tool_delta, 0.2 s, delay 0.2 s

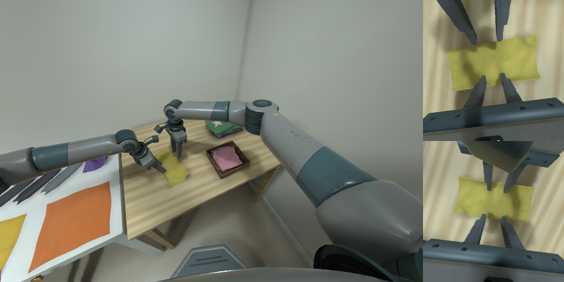R -185 593 466, -13 99 -11, -61 0 79, 42. L -262 638 407, 22 96 17, 61 0 -79, 40. Base. Camera 658, 0 73 68, 100 0 0

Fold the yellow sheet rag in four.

R500500500 L500500504 B500500500
